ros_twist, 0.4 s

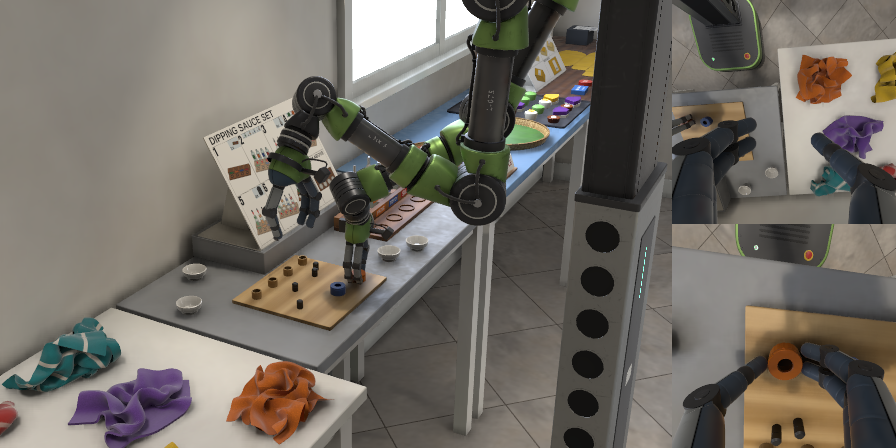R 454 21 28, -1 3 -100, -21 98 3, 35, tips 0 -26 145, 12 27 146, -12 26 146. L 388 400 312, 0 0 -100, 17 99 0, 59, tips 0 38 145, 12 -38 146, -12 -38 146. Base. Camera -435 1652 968, 46 -79 -40, -87 -50 -1

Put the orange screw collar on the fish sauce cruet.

right_twist: {linear: {x: 0.008, y: -0.020, z: 0.081}, angular: {x: 0.00, y: 0.00, z: 0.07}}
right_gripper: {position: 0.015}
right_thumb: {thumb_x: 0.000, thumb_y: 0.009, thumb_z: 0.000}
right_index: {index_x: 0.000, index_y: -0.004, index_z: 0.000}
right_middle: {middle_x: 0.000, middle_y: -0.007, middle_z: 0.001}
left_twist: {linear: {x: 0.000, y: 0.000, z: 0.000}, angular: {x: 0.00, y: 0.00, z: 0.00}}
left_gripper: {position: 0.059}
left_thumb: {thumb_x: 0.000, thumb_y: 0.000, thumb_z: 0.000}
left_index: {index_x: 0.000, index_y: 0.000, index_z: 0.000}
left_middle: {middle_x: 0.000, middle_y: 0.000, middle_z: 0.000}
cmd_vel: {linear: {x: 0.000, y: 0.000}, angular: {z: 0.000}}
